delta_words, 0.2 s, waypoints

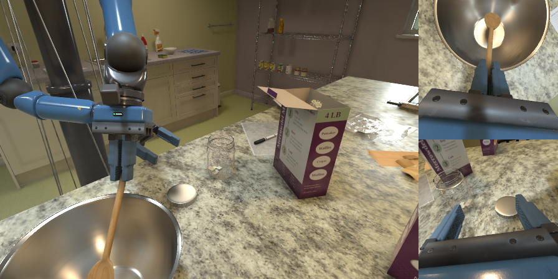R -127 335 574, 85 31 -43, -46 0 -89, 94. L -163 263 360, -4 88 -48, -100 0 9, 11. Camera 438, 0 47 88, 100 1 0

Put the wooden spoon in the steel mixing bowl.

R down 5 L down 5 tipaway 0 close 11
